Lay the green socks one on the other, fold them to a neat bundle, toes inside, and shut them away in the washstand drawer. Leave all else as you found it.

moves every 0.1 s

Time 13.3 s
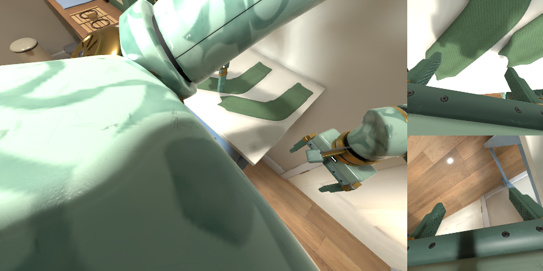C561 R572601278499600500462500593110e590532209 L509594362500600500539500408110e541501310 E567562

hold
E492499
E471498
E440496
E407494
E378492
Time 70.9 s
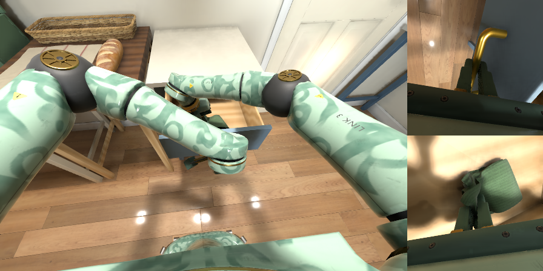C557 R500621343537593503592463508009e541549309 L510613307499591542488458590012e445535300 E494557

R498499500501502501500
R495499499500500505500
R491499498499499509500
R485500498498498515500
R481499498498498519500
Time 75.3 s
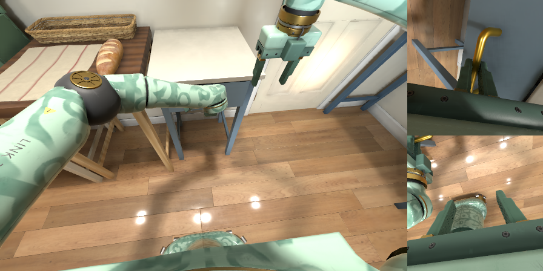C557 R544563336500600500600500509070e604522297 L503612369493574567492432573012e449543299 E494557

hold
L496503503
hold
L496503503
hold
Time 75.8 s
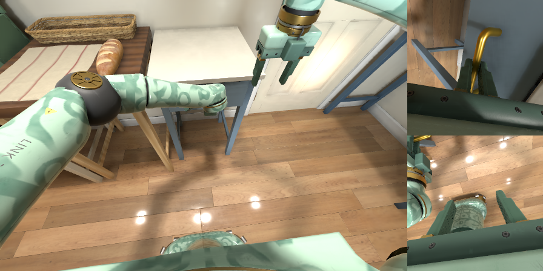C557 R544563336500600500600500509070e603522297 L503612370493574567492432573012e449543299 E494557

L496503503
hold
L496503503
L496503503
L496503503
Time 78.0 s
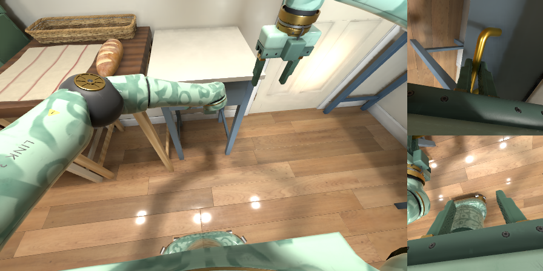C557 R544563336500600500600500509070e603522297 L503612372493573568492432573012e450544299 E494557

hold
L497503503
R500500500 L496503504
hold
L500500500500500500500
hold
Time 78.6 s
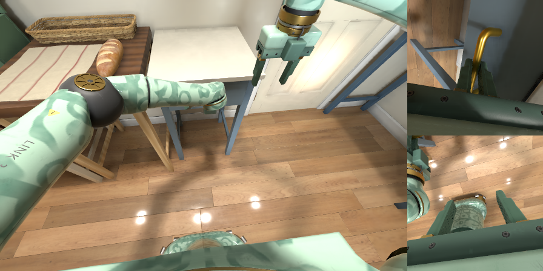C557 R544563336500600500600500509070e604522298 L503613372493574567492432573012e450544299 E494557

hold
hold
hold
hold
L500500500499501501520
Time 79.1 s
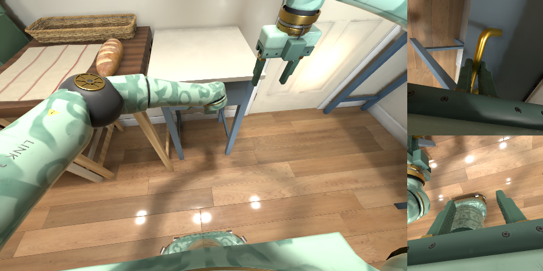C557 R544563336500600500600500509070e604521297 L503612371493574567490432573013e450544299 E494557

hold
L500500500498501501500
L500500499
L500500499498501500500
L500499498
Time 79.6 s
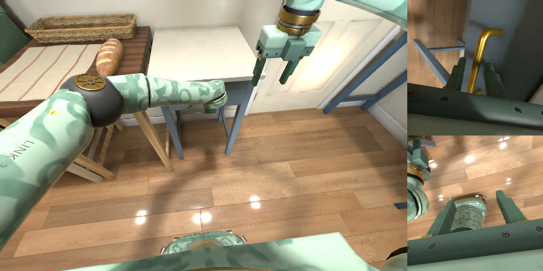C557 R544563336500600500600500509070e604521297 L503613371494576565492435575032e450544299 E494557

L500495496500500500500
L501491492502500500500
L501486487
L501481482502499500500
L501474478
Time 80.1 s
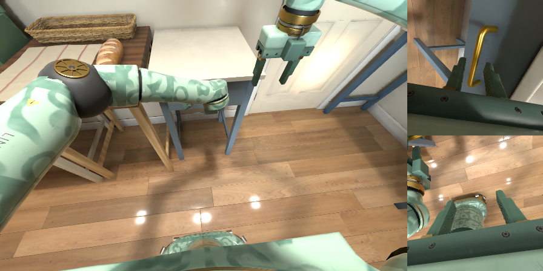C557 R544563336500600500600500509070e604521297 L504606365494574567492433573032e447538300 E494557

L500471473
L494471470500500501500
L487474468
L481477468
L479479470
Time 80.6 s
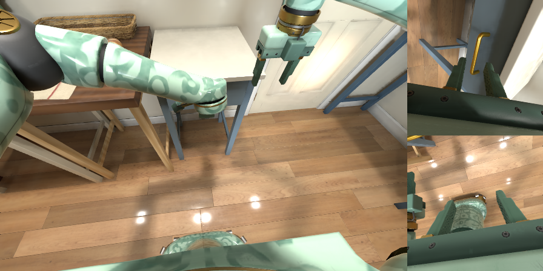C557 R544563336500600500600500509070e604521297 L498592350494573568493432573032e438523299 E494557

L481483475
L486487480
L492493489
hold
hold
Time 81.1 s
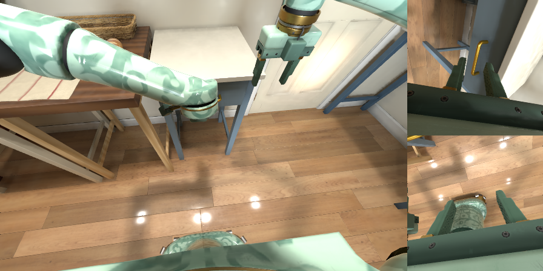C557 R544563336500600500600500509070e604521297 L493588343493574567492432573032e431517298 E494557

hold
L500499499
hold
hold
hold
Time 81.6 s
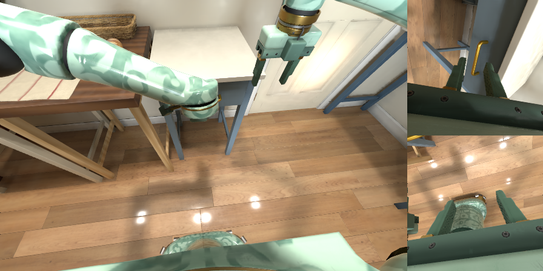C557 R544563336500600500600500509070e604521297 L493588343493574567492432573032e431517298 E494557

hold
hold
hold
hold
hold
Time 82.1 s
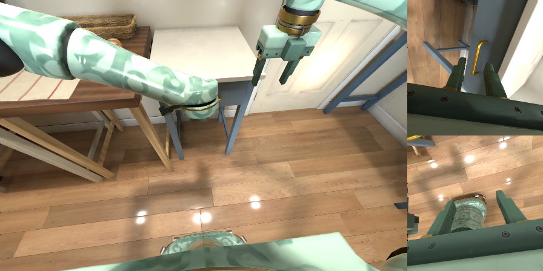C557 R544563336500600500600500509070e604521297 L493588343493574567492432573032e431517298 E494557

done
